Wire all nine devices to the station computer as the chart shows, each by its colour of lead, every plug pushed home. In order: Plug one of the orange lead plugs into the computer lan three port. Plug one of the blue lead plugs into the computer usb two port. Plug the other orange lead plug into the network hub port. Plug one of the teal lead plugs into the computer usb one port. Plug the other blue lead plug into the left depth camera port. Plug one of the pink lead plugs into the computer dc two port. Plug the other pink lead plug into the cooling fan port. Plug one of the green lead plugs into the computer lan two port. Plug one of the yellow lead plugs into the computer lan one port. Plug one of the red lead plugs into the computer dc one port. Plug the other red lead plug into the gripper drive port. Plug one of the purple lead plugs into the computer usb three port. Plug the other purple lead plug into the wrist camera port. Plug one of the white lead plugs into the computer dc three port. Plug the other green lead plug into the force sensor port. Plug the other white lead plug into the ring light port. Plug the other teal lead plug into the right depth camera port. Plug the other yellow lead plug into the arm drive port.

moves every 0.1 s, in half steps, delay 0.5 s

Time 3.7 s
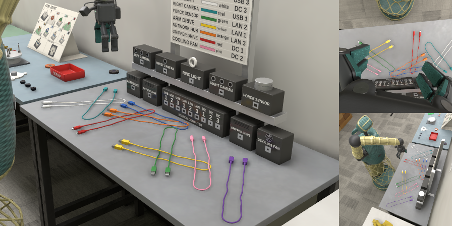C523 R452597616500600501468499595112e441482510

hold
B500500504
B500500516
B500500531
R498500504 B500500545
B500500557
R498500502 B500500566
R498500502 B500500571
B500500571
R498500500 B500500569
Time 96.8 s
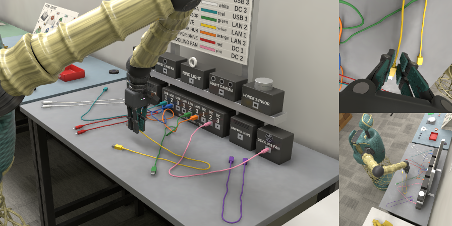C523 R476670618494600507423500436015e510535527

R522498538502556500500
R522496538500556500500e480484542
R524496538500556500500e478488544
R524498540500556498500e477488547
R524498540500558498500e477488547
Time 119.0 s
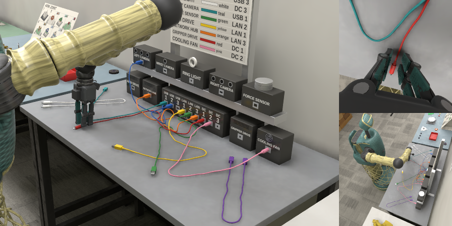C523 R422681651493600493570500428024e498560583

hold
hold
hold
R507478493500512500500
R515454484500524500500e513470465
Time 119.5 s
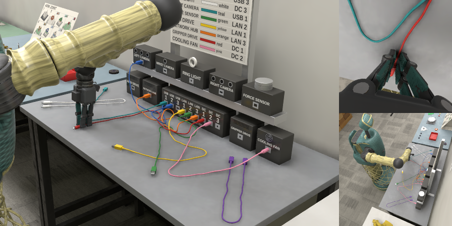C523 R421683651493600494570500428011e498561584

R523438472500538500500e520458444
R534436458498550500500e523452429
R545448451498556500500e528454417
R553464442498556500500e529464411
R558476438500556500500e529470407
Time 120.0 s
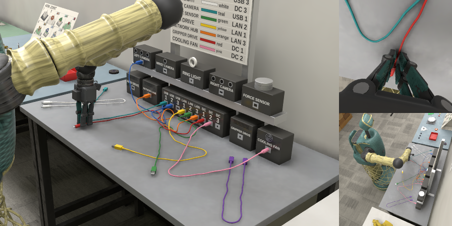C523 R423680650493600495565500424011e499559583

R560482436500556500500e526474403
R560484436498554500500e523480405
R562484437498554500500e520482401
R564486441500556500500e516486402
R567490443498556498500e514492402
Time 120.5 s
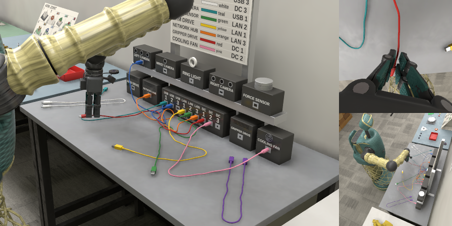C523 R432667639491600498528500404011e505548563

R573492448498556498500e510496404
R576494452498556500500e508498405
R580494454500556500500e505502407
R582496456500554498500e503506411
R584498457498554498500e502510415
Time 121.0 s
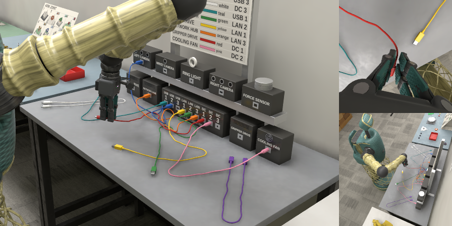C523 R451662620490599503471501404011e512542535

R584500459498556498500e498512422
R587500461500556498500e495514426
R587500463500556498500e495516430
R589500469498556498500e496514442
R590502473498554498500
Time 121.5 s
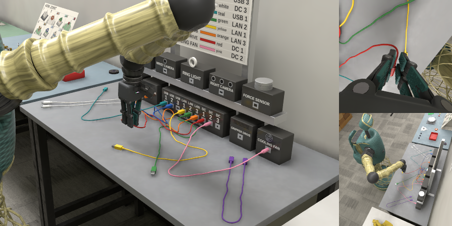C523 R473661607493599507427500432011e514543508

R591504481500554498500
R591506485500556498500
R591508489498556498500e501510490
R594508497500556498500
R595510501500556498500
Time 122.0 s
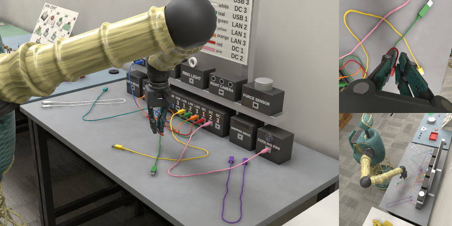C523 R497662597497600509402499479011e514548488

R593510503500556498500
R593512505500556498500e506504523
R593514505500554498500e509508527
R587524507500548500500e512510537
R576534512500538498500e512510543
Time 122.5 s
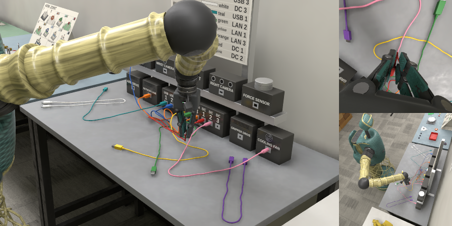C523 R522664594502600509405499531011e513551482

R550538515500522498500e512514539
R523530512500508498500e509514527
R509516505
hold
R498498502
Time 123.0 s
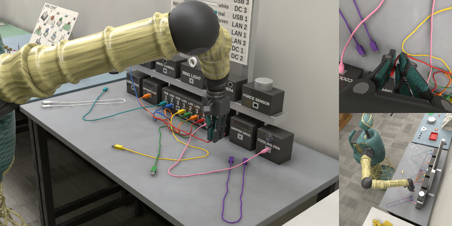C523 R547669594505600506431499572011e515552489

hold
hold
hold
R516498515
R529498529
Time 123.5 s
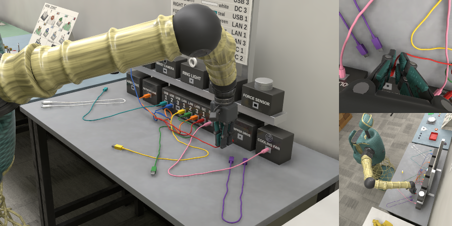C523 R552675596507600506436500577011e517555495

R529498531
R522500520
R516498515
R513498511
hold
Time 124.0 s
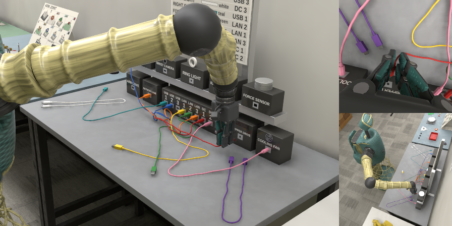C523 R554675598507600506436500577011e518555496

hold
hold
R507498505
R509498509
R509500511
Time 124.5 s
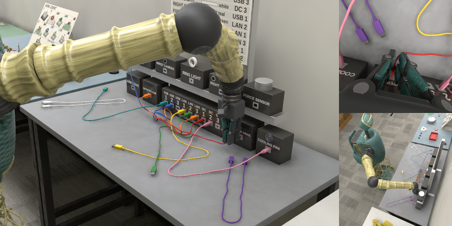C523 R559675603506600505436500577011e518555503

R511500511e502508500
R509500509e502508498
R509498507
R509500509
hold
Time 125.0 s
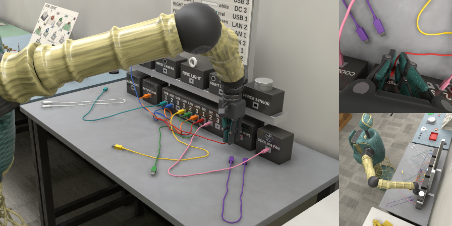C523 R560675603506600505436500577011e519556504

R505500506
R500500502
hold
hold
R498498502500500500500
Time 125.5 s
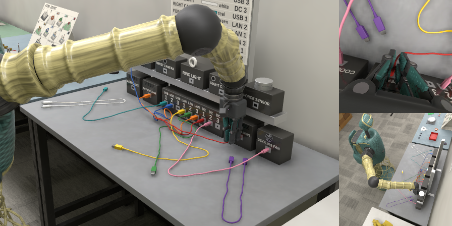C523 R560675604505600505436500577011e519557505

hold
hold
hold
R498498500500500500500
hold
hold
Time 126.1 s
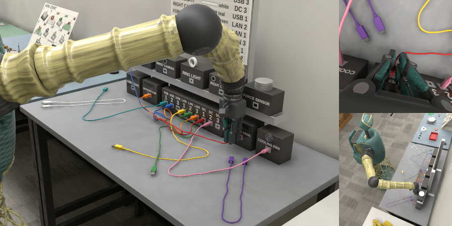C523 R560675604506600505436500577011e519556504

hold
R498498500500500500511
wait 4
R493488495502498498500
R482468486
R465460467502484498500
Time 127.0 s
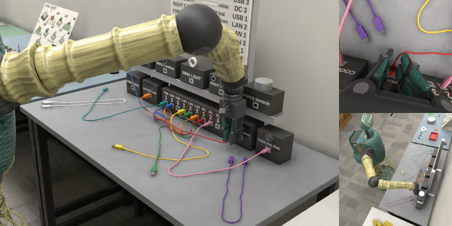C523 R560675604506600505436500577020e519556504

R447464449500464500534e486492417
R453486434500450500500e489514407
R480512426500444500500e491532412
R509532427498446502500e495542426
R523538431498450502500
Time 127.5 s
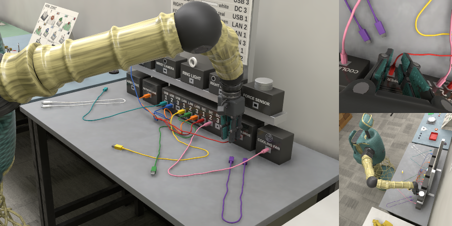C523 R558671601507600506435500576022e518554501

R523532445498460500500
R516524462500472500500
R510512481500486500500
R503504494
hold
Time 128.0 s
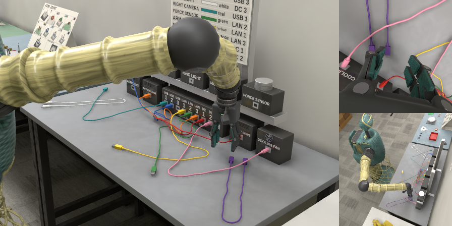C523 R552672583503600509407500538056e515559479

R498498500
hold
hold
R500504500500502500469
R498506500500506500500
R498508498500508500500
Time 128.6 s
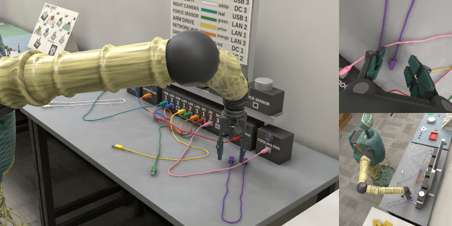C523 R556676576502600509402500521056e514564472

R498510498500508500500
R498516500
R498522500
R500520500e505510506
R500516500e505512506
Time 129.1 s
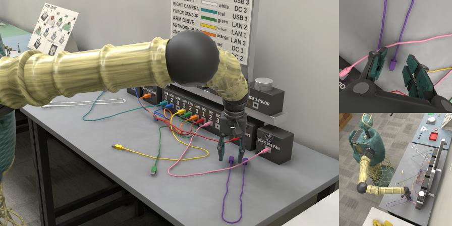C523 R556677576502600509403500522048e514564472

R498510500
R496506500
R496508500500500500475
hold
hold
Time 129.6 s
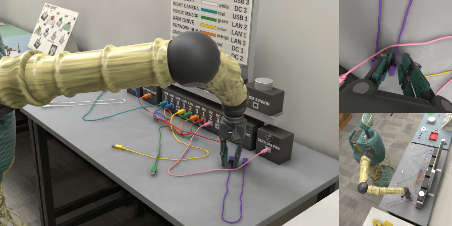C523 R556682575502600509404500527025e515565473

R496506500
hold
hold
R490484505
R481460514
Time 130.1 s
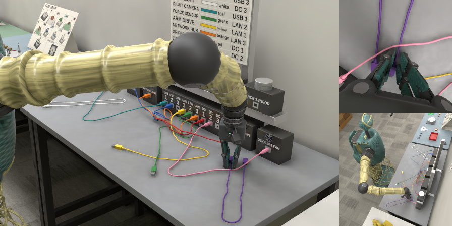C523 R556683575503600509404501526015e515565474

R463436530500504500500
R440428546500510500500e495468513
R424446560498514500500e499464530
R414472569498516500500e503460552
R413486573500518500500e505460566
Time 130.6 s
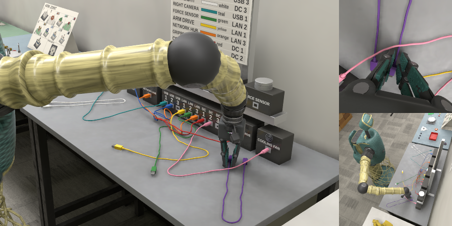C523 R555681576502600509404500527015e515565473

R411488573500520502500e505464572
R411490575500520502500e504464582
R416492581502518500500e503466588
R422496586502518500500e500470597
R427498590500520502500e496474605
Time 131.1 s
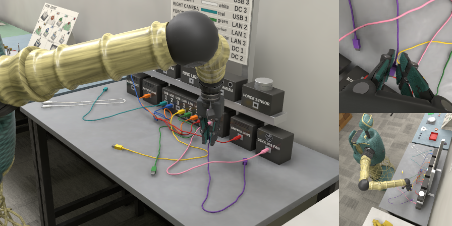C523 R539668589504600508407501536015e514556480

R435496597500520502500e493478611
R442498600502520500500e489482614
R450500604502520500500e485488614
R456502607502520500500e482496616
R461504608502520500500e479500611
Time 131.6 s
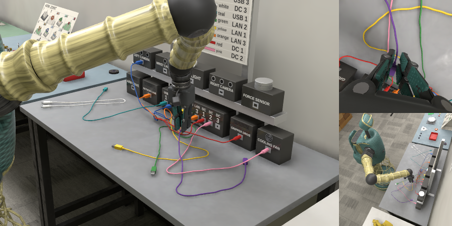C523 R516666610505600507415501552015e515546503

R464508606502518500500e477506607
R474518597502516500500e478516599
R486528582502512500500e482526582
R499534552
R507530525502502500500
